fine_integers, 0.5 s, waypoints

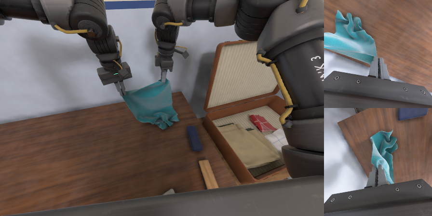R 599 -60 393, 1 8 -100, -100 -7 -2, 4. L 516 132 392, 1 -1 -100, -39 92 -1, 4. Base. Head -6 49. Camera 129 -8 711, 65 -7 -75, -10 -100 0
59883,-6046,39310,-22505,20959,710,403,51598,13197,39211,-6195,30756,-118,365,0,0,0,-995,8512

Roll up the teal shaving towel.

56383,-3173,45286,-26049,17556,-17,136,49347,18006,45152,-4830,31059,-71,66,-3,0,-4,-991,8512
